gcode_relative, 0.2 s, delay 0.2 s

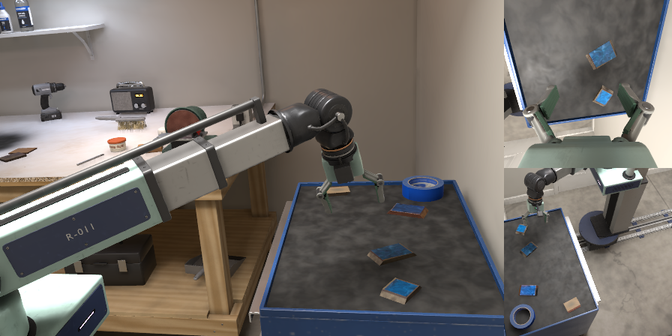R 629 423 147, 19 26 -95, 98 4 21, 96. Base. Camera 659 -605 590, -22 92 -32, 98 20 -9

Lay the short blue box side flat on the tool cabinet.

G91 G1 X16.7 Y-23.6 Z-13.2 A1.5 B2.3 C-7.5 S96.0
